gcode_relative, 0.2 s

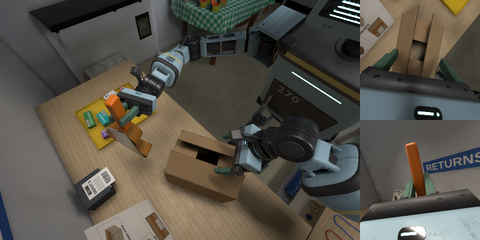R 719 -244 414, 78 52 33, 56 -83 -1, 22. L 510 -24 308, 28 -41 -87, -83 -56 0, 107. Base. Camera 720 34 782, -31 -42 -85, -81 59 0

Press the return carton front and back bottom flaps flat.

T1 G91 G1 X0.0 Y0.0 Z0.0 A0.0 B0.0 C0.0 S0.0
